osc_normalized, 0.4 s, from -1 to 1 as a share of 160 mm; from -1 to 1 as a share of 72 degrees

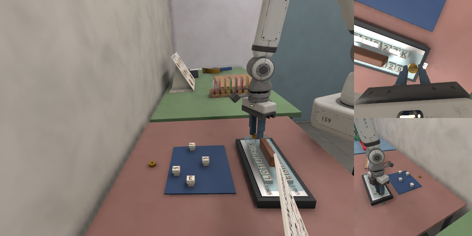R 359 -140 59, 0 0 -100, 2 -100 0, 27. Base. Camera 801 394 397, -27 -89 -37, -94 32 -9

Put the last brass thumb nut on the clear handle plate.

[0.000, 0.000, 0.005, 0.000, 0.000, -0.105, 0.32, 0.000, 0.000, 0.000]
